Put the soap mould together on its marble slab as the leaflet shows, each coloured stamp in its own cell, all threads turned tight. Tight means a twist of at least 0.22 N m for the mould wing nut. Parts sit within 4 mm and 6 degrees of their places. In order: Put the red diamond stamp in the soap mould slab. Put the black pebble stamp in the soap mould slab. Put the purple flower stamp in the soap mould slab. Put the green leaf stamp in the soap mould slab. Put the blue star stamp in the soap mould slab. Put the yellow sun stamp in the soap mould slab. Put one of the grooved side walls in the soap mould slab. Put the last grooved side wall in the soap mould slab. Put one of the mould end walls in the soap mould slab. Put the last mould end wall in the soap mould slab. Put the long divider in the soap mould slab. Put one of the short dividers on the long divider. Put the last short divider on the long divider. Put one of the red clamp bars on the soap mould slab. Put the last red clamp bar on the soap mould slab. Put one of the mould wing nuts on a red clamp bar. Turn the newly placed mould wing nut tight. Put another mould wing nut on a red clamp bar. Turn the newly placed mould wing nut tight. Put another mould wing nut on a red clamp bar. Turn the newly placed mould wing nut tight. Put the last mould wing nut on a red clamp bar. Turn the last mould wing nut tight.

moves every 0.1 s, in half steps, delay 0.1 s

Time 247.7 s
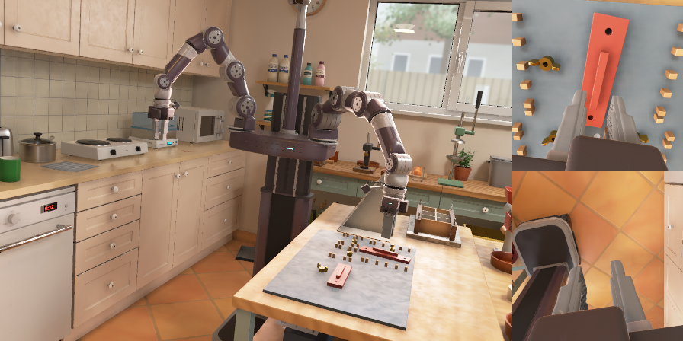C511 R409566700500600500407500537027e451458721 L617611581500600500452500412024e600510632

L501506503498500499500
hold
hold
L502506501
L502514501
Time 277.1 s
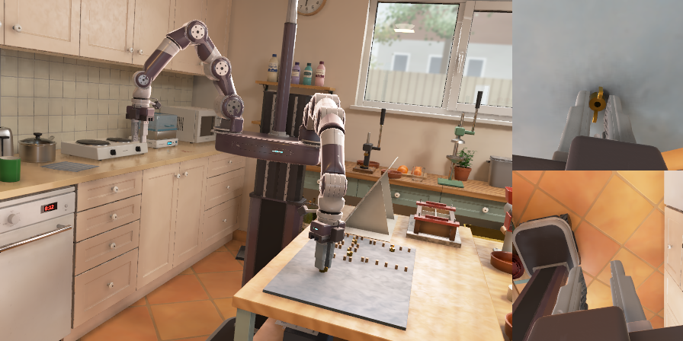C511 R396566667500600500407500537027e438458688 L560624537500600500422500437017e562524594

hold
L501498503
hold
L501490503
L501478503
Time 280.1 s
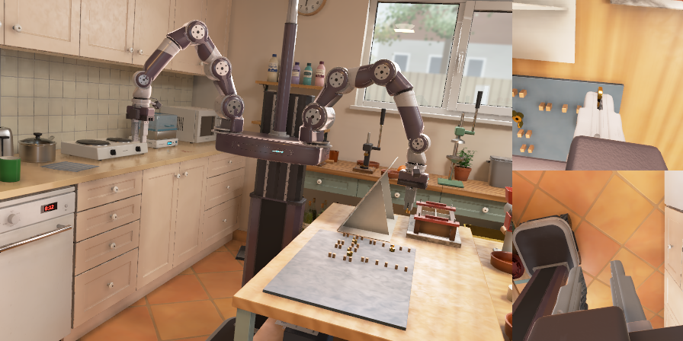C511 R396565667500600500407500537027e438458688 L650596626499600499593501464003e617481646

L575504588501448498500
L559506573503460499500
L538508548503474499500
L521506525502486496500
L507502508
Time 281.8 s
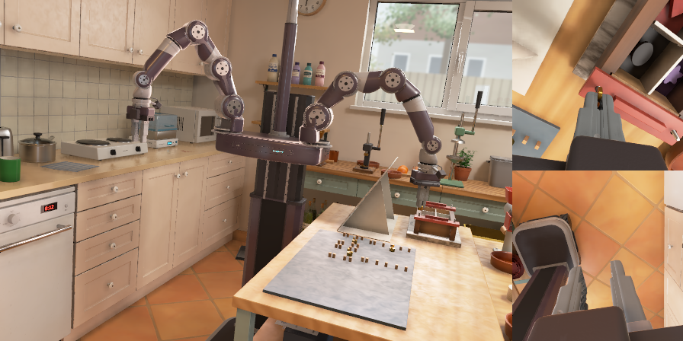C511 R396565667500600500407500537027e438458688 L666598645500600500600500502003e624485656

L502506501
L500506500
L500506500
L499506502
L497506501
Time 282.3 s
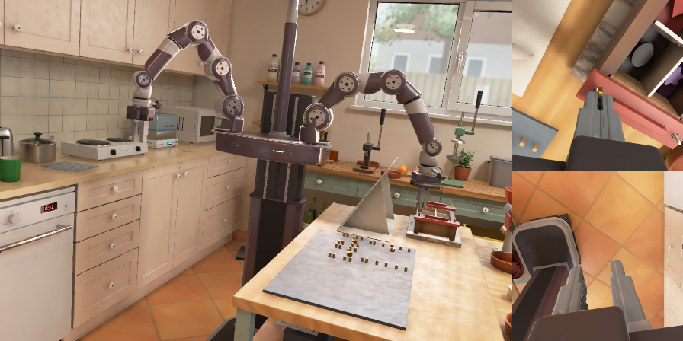C511 R396565667500600500407500537027e438458688 L667600645500600500600500502003e625487655

L497506501
L500506500
L500508500
L500508500
L500508500
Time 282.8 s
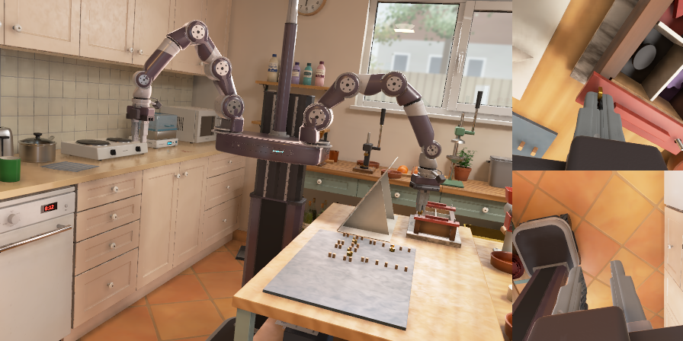C511 R396565667500600500407500537027e438458688 L666602645500600500600500502003e626489655

L500506500
hold
L500498500
hold
hold
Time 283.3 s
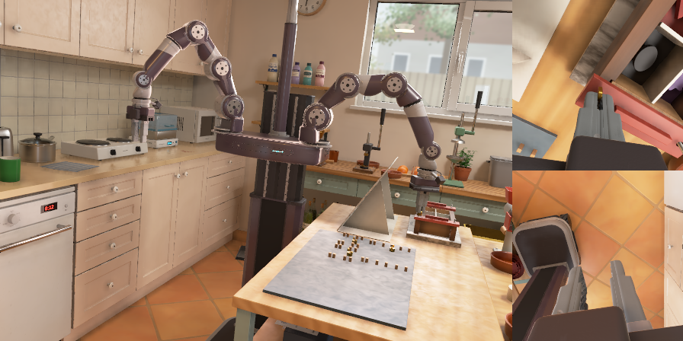C511 R396565667500600500407500537027e438458688 L666603645500600500600500502003e626489655

hold
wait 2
L500498500498546499500
L500498500498594499500
L500498500500610500500
L500498500499612502500
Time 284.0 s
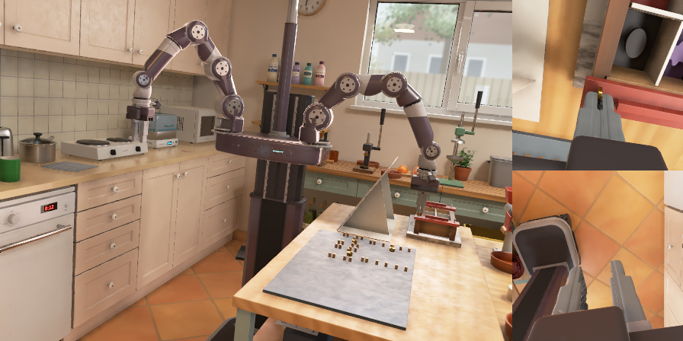C511 R396565667500600500407500537027e438458688 L666603645500600500585500448003e626489655

L498498499499612502500
L498500499499612502500
L498500499499612502500
L498500499499612502500
L500500500499612502500
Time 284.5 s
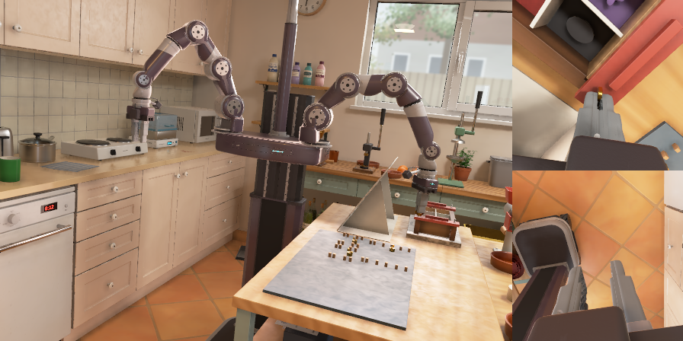C511 R396565667500600500407500537027e438458688 L666603645500600500495500400003e626489655

L500500500499602502500
L500500500502564501500
L500500500502522501500
hold
hold
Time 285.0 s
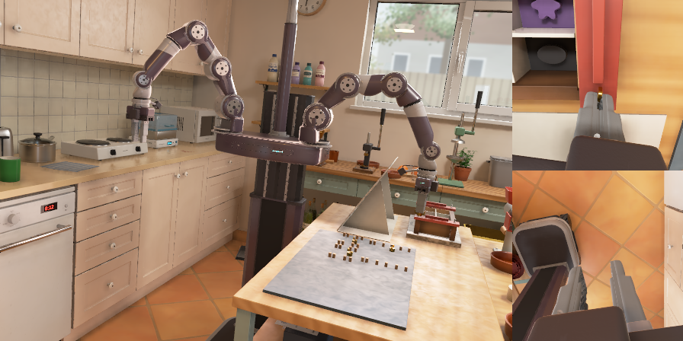C511 R396565667500600500407500537027e438458688 L666603645500600500448500415003e626489655

L500500500500500500540
L500500500500500500540
L497498501502500501523
L497498501
L499498502500492500500
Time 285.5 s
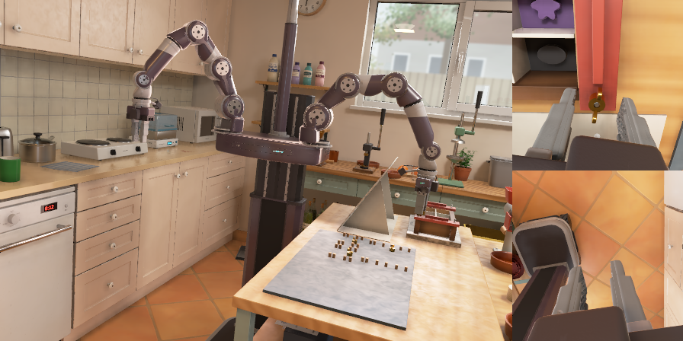C511 R396565667500600500407500537027e438458688 L666603645500600500448500415044e626489655

L499498502500450500500
L500498500500406500500
L498500499500388500500
L500498500500384500500
L499498502500382500500
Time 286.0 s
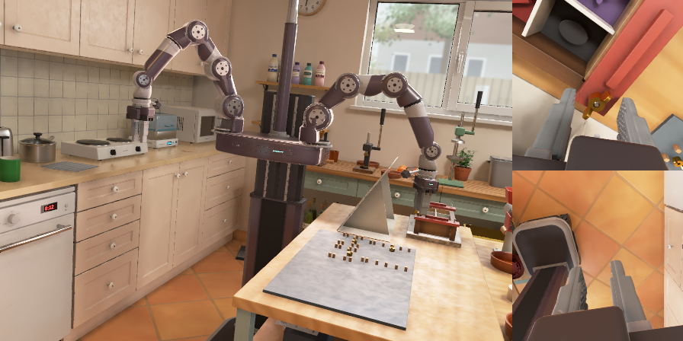C511 R396565667500600500407500537027e438458688 L666603645499600500526500404044e627489655

L499498502501382498500
L497498501501384498500
L498498499501384498500
L500500500500384500500
L500500500498384499500
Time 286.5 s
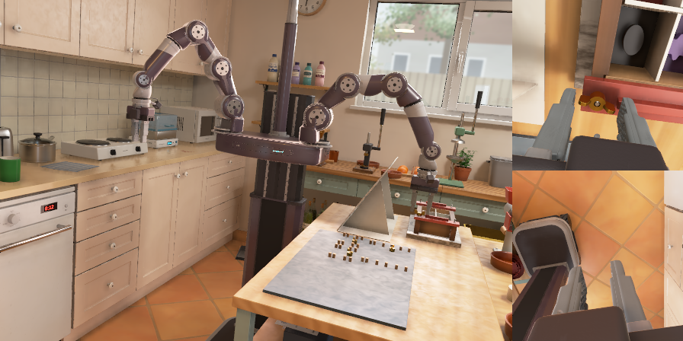C511 R396565667500600500407500537027e438458688 L666603645499600500598501482044e627489655

L499498502501384498500
L499498502501392498460
L498498499500432500460
L498498499500476500477
L500498500
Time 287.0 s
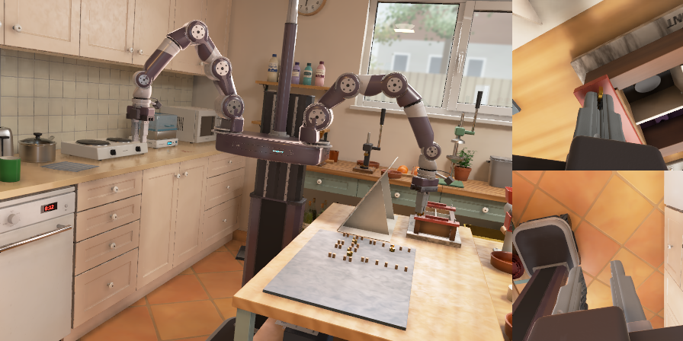C511 R396565667500600500407500537027e438458688 L666603645500600500584500554003e626489655

L500498500500510500500
L500498500500550500500
L500498500500594500500
L500498500500614500500
L500498500499616502500
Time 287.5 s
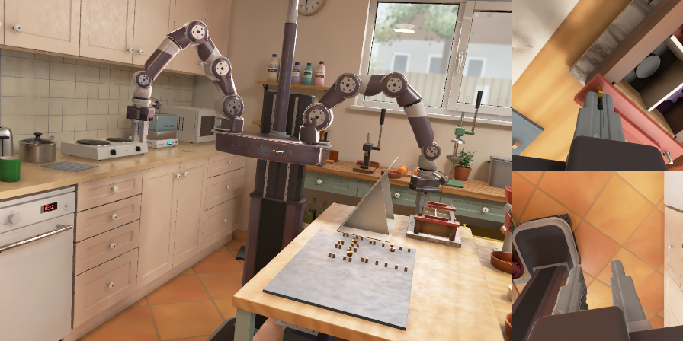C511 R396565667500600500407500537027e438458688 L666603645500600500600500497003e626489655

L500498500499616502500
L500498500499618502500
L500498500500618500500
L500498500500616500500
L500498500499616502500
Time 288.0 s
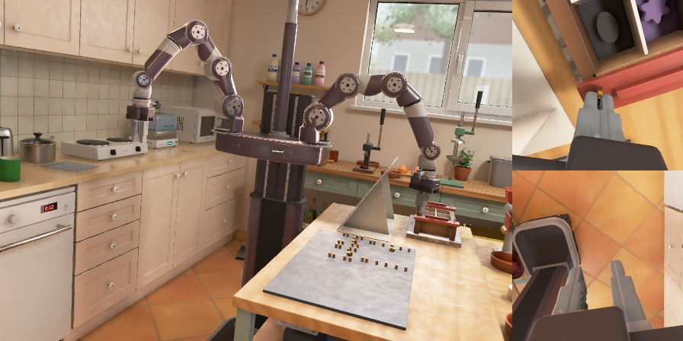C511 R396565667500600500407500537027e438458688 L666603645500600500541500409003e626489655

L500498500499616502500
L500498500499618502500
L500498500499610502500
L500498500500566500500
L500498500502522501500
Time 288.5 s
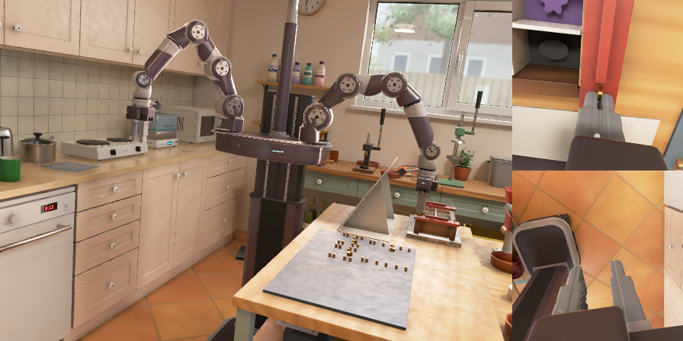C511 R396565667500600500407500537027e438458688 L666603645500600500450500414003e626489655

hold
hold
L500498500500500500540
L500498500500500500540
L498500499499498502526
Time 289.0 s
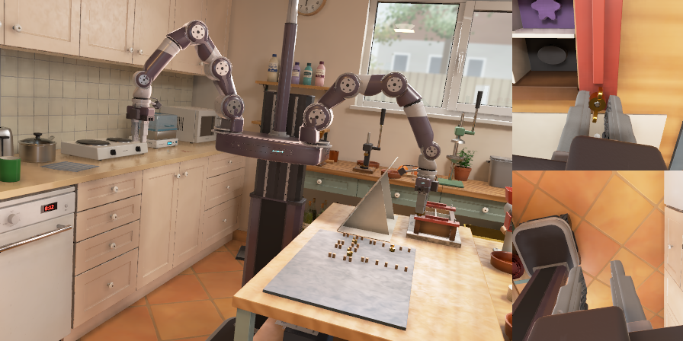C511 R396565667500600500407500537027e438458688 L667603645500600500448500415043e626489655

hold
L499498502500492500500
L499498502500452500500
L497498501502406501500
L497498501502386501500
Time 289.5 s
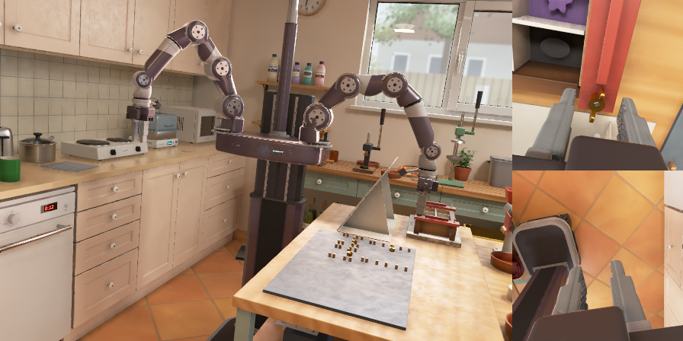C511 R396565667500600500407500537027e438458688 L666603645499600500482500402044e627489655

L500498500501384498500
L500498500501384498500
L499498502500382500500
L499500502500382500500
L499500502501384498500
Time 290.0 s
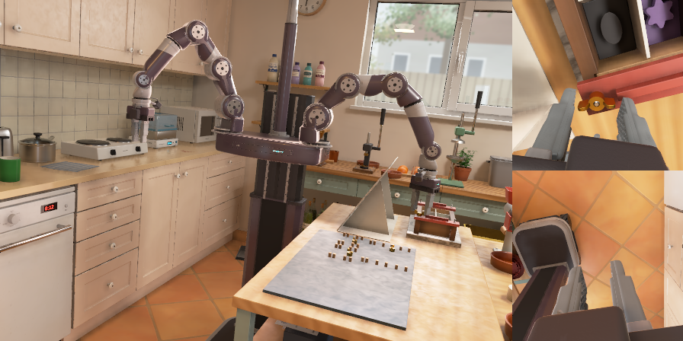C511 R396565667500600500407500537027e438458688 L666603645499600500581501441044e627489655

L498498499501384498500
L498498499501384498500
L500498500500384500500
L499498502500392500460
L499498502501434498460
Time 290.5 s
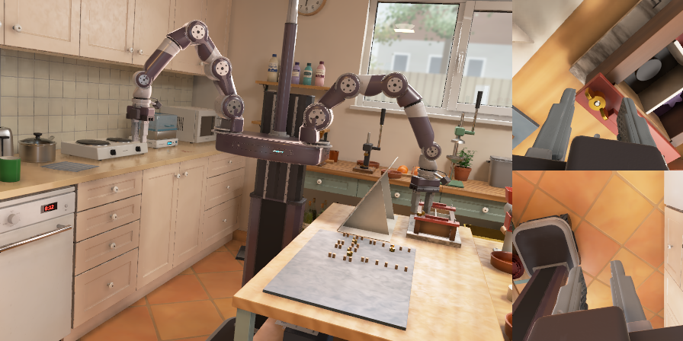C511 R396565667500600500407500537027e438458688 L666603645499600500589501545042e627489655

L500498500501478498460
L500498500500496500489
hold
hold
L500498500498510499500
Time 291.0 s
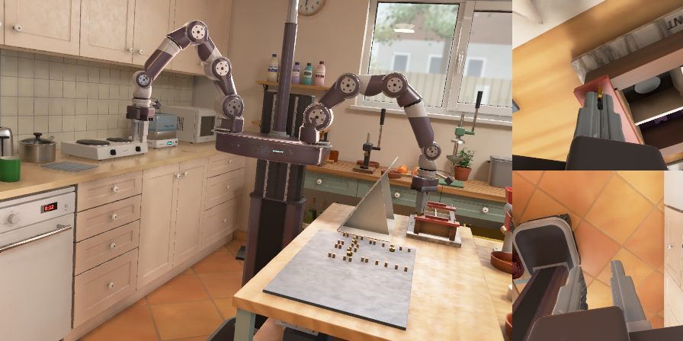C511 R396565667500600500407500537027e438458688 L666603645499600500584501554003e627489655

L500498500498550499500
L500498500498594499500
L500498500498614499500
L500498500498616499500
L500498500499616502500
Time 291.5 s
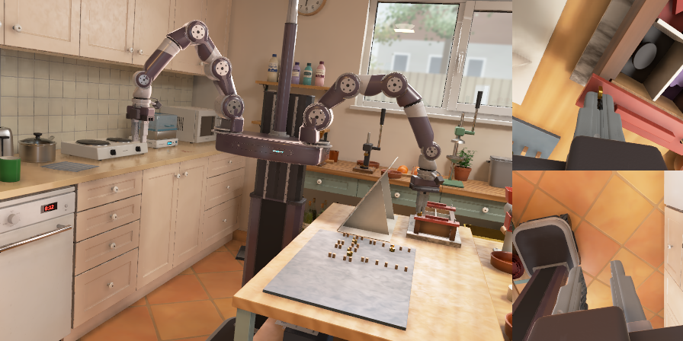C511 R396565667500600500407500537027e438458688 L666603645500600500597500475003e626489655

L500498500499616502500
L500498500499618502500
L500498500499618502500
L500498500499616502500
L500498500499616502500
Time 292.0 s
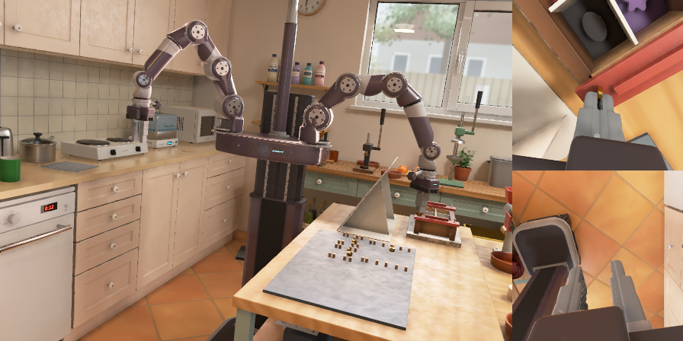C511 R396565667500600500407500537027e438458688 L666603645500600500520500402003e626489655

L500498500499616502500
L500498500499608502500
L500498500500568500500
L500498500500524500500
hold
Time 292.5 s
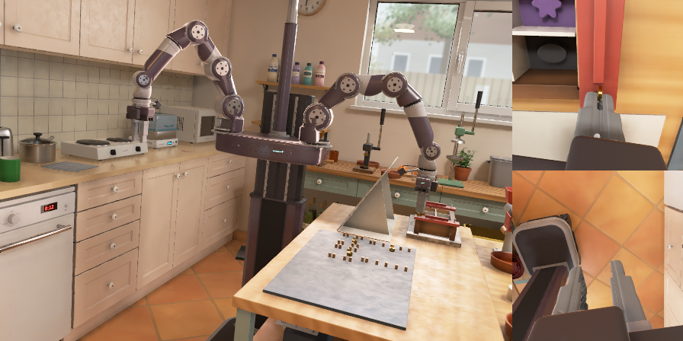C511 R396565667500600500407500537027e438458688 L666603645500600500448500415003e626489655

hold
L500498500500500500540
L500498500500500500540
L500498500500500500535
hold
L497500501500492500500
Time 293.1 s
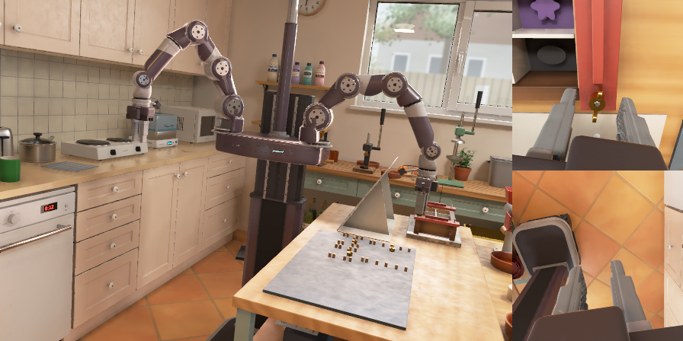C511 R396565667500600500407500537027e438458688 L667603645500600500448500415044e626489655

L497500501500450500500
L497498501500406500500
L499498502500386500500
L500498500500382500500
L500498500500384500500
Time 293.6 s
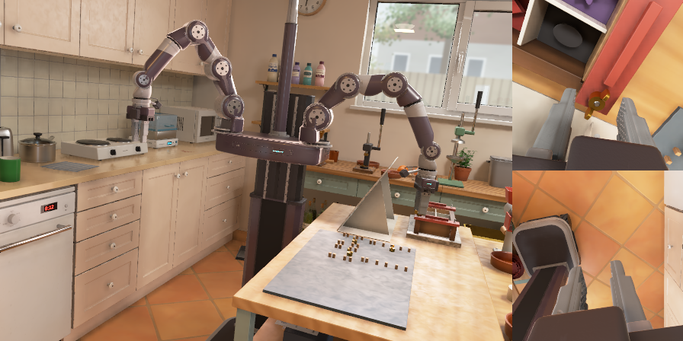C511 R396565667500600500407500537027e438458688 L666603645500600500516500401044e627489655

L497498501500384500500
L497500501500384500500
L500500500501384498500
L500498500501382498500
L499498502500382500500
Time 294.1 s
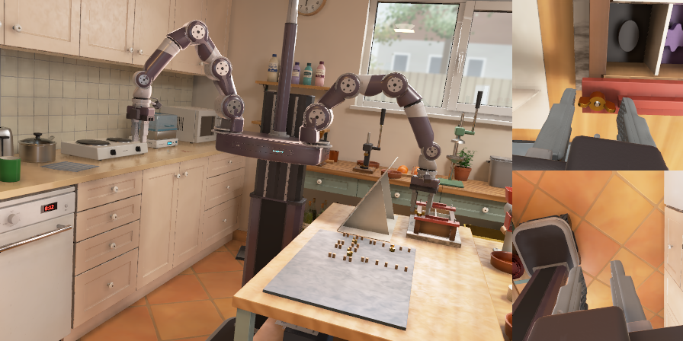C511 R396565667500600500407500537027e438458688 L666603645500600500596500471044e627489655

L499498502500384500500
L500498500500392500460
L498498499500434500460
L497498501501478498471
hold
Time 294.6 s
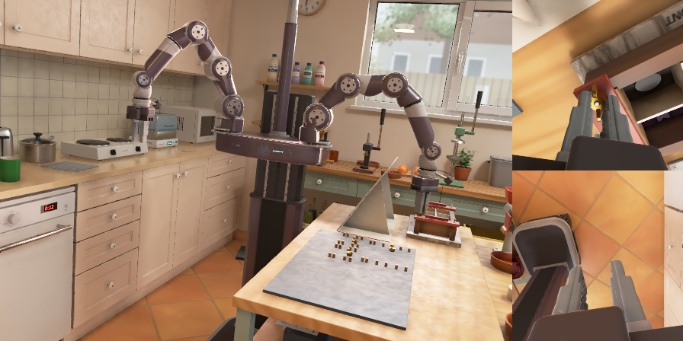C511 R396565667500600500407500537027e438458688 L666603645499600500585501552004e627489655

L499498502500508500500
L499498502499550502500
L499498502500594500500
L500498500500614500500
L500498500500616500500
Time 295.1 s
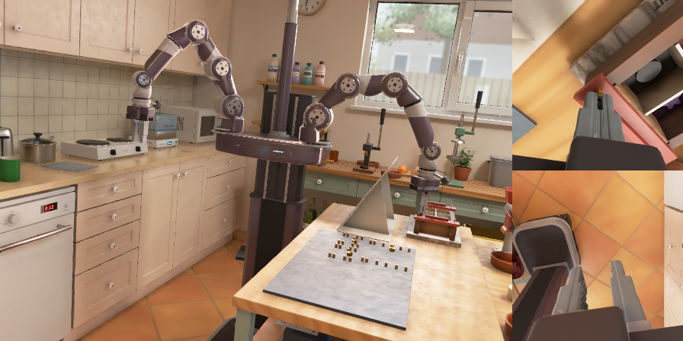C511 R396565667500600500407500537027e438458688 L666603645500600500600500508003e626489655

L500498500500616500500
L500498500499616502500
L500498500499616502500
L500498500499616502500
L500498500499616502500
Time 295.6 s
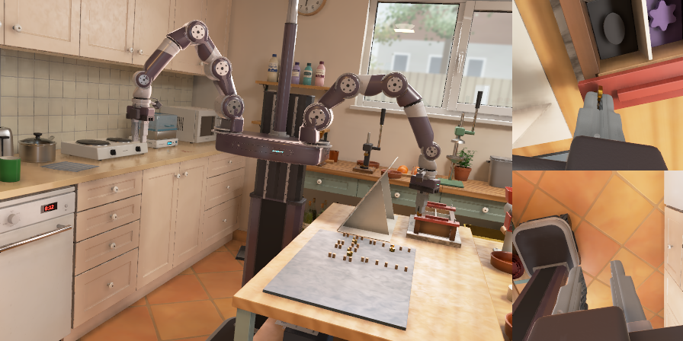C511 R396565667500600500407500537027e438458688 L666603645500600500551500414003e626489655

L500498500499618502500
L500498500499616502500
L500498500500608500500
L500498500500568500500
hold
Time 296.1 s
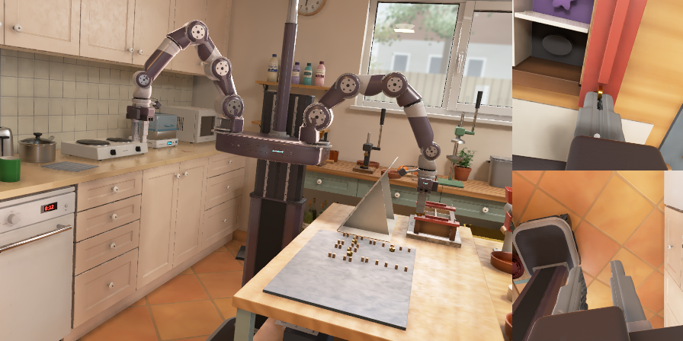C511 R396565667500600500407500537027e438458688 L666603645500600500452500412003e626489655

hold
L500498500500500500500
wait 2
L500498500500500500540
L500498500500500500540
L500498500500500500535
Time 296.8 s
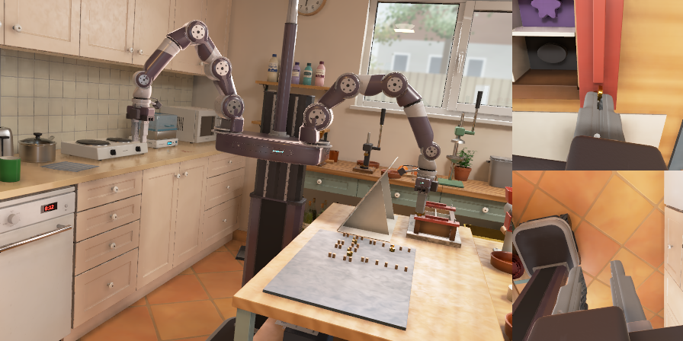C511 R396565667500600500407500537027e438458688 L666603645500600500448500414024e626489655

hold
L497500501500492500500
L497500501500450500500
L500498500500406500500
L500498500500388500500
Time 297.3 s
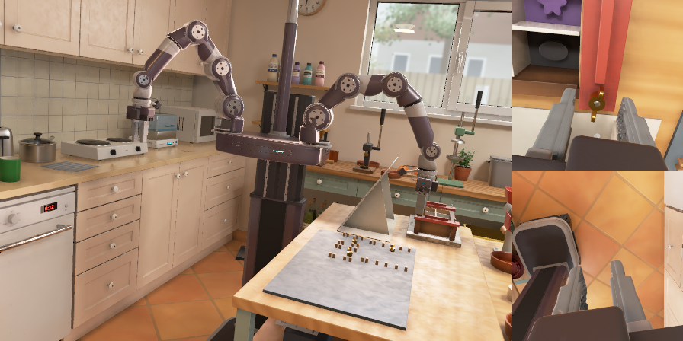C511 R396565667500600500407500537027e438458688 L666603645500600500473500404044e627489655

L497498501500384500500
L497498501500382500500
L499498502500384500500
L500500500500384500500
L500500500501384498500
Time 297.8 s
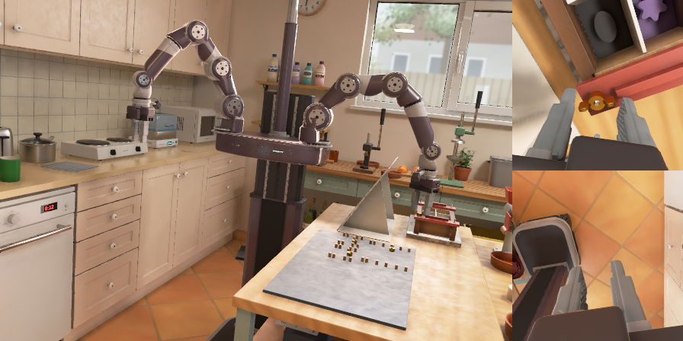C511 R396565667500600500407500537027e438458688 L666603645499600500574500433044e627489655

L500498500501384498500
L497498501500384500500
L497498501500384500500
L499498502501390498460
L500498500501432498460
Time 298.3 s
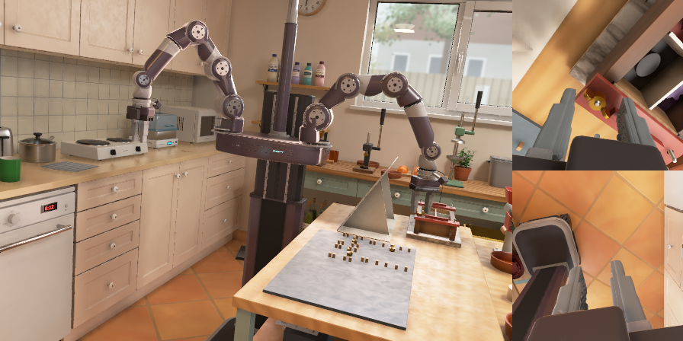C511 R396565667500600500407500537027e438458688 L666603645499600500593501536044e627489655

L500498500500478500468
hold
L500498500500508500500
L500498500500550500500
L500498500500594500500
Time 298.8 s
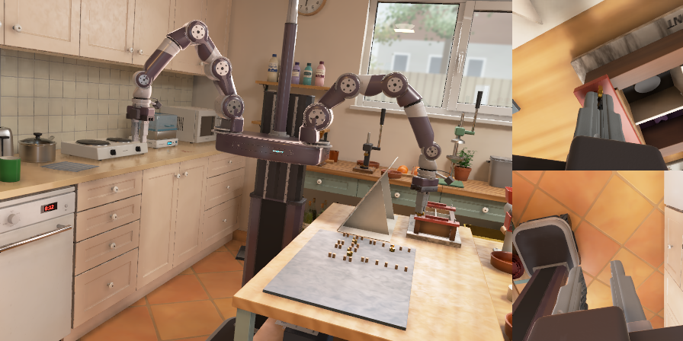C511 R396565667500600500407500537027e438458688 L666603645499600500588501547003e627489655

L500498500500614500500
L500498500500618500500
L500498500499618502500
L500498500499616502500
L500498500497616501500
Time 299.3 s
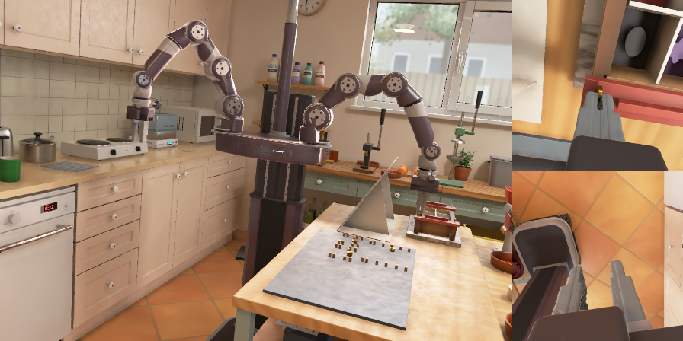C511 R396565667500600500407500537027e438458688 L666603645500600501583501445003e627489655

L500498500497616501500
L500498500499616502500
L500498500499618502500
L500498500499618502500
L500498500500608500500
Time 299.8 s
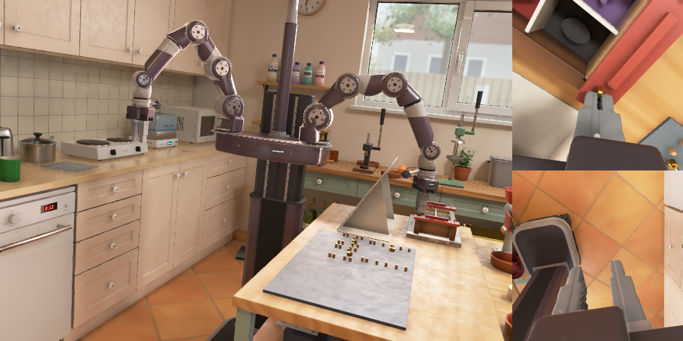C511 R396565667500600500407500537027e438458688 L666603645500600499486499401003e627489655

L500498500500566500500
L500498500500524500500
hold
hold
L500498500500500500540
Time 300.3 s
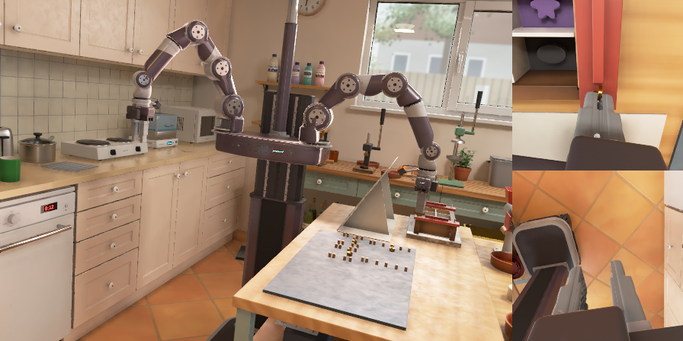C511 R396565667500600500407500537027e438458688 L666603645500600500448500415003e627489655

L500498500500500500540
L500498500500500500535
hold
L497500501500492500500
L497500501500450500500
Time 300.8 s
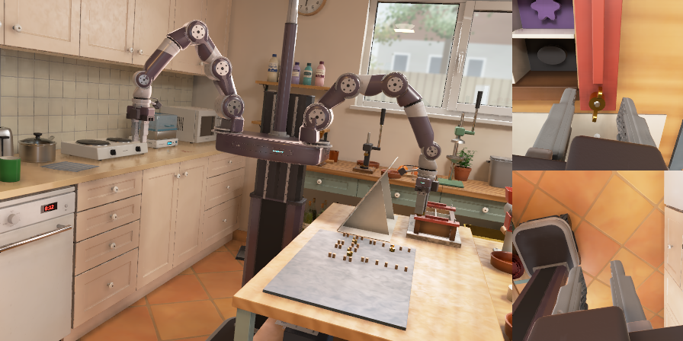C511 R396565667500600500407500537027e438458688 L667603645500600500448500414044e627489655

L497498501500406500500
L500498500500386500500
L500498500500384500500
L499498502500384500500
L499498502500382500500
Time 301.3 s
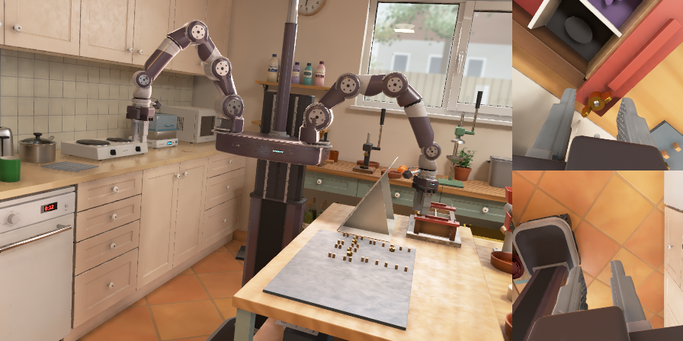C511 R396565667500600500407500537027e438458688 L666603645500600500537500407044e627489655

L497500501500382500500
L498500499501384498500
L500498500501384498500
L500498500500384500500
L499498502500384500500
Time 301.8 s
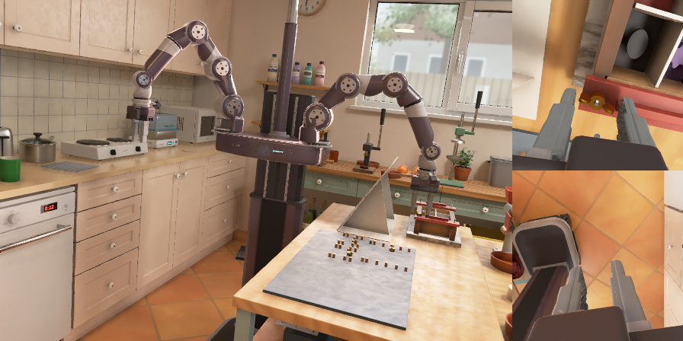C511 R396565667500600500407500537027e438458688 L666603645500600500598500482044e627489655

L499498502500392500460
L497498501500432500460
L498498499500478500460
L500498500501498498486
L500498500500508500500
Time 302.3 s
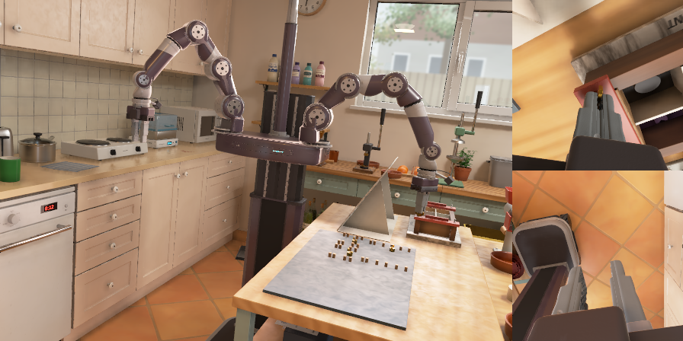C511 R396565667500600500407500537027e438458688 L666603645499600500585501553003e627489655

L500498500500550500500
L500498500500594500500
L500498500500614500500
L500498500500616500500
L500498500500616500500
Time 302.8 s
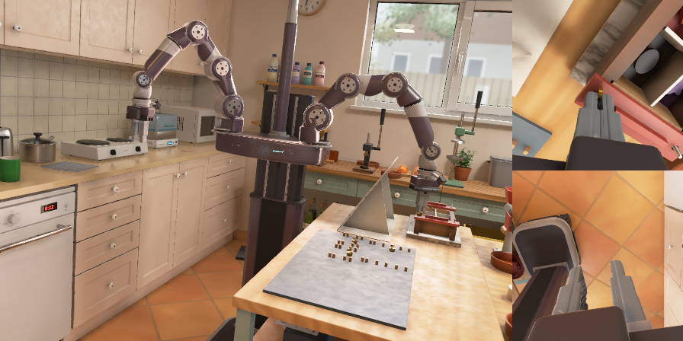C511 R396565667500600500407500537027e438458688 L666603645500600500599500486003e627489655

L500498500499616502500
L500498500499616502500
L500498500499616502500
L500498500499618502500
L500498500499618502500
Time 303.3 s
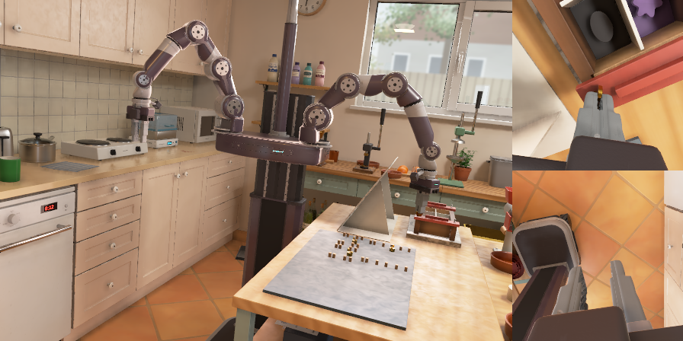C511 R396565667500600500407500537027e438458688 L666603645500600500542500409003e627489655

L500498500500616500500
L500498500500608500500
L500498500500568500500
hold
hold
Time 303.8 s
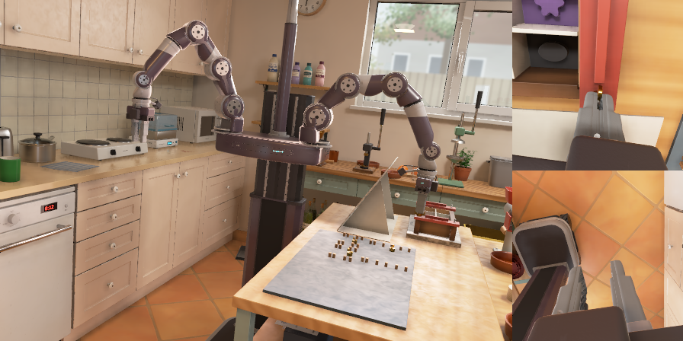C511 R396565667500600500407500537027e438458688 L666603645500600500449500414003e627489655

hold
L500498500500500500540
L500498500500500500540
L500498500500500500540
L500498500500500500540
L500498500500500500540
L500498500500500500540
L498500499499500502529
hold
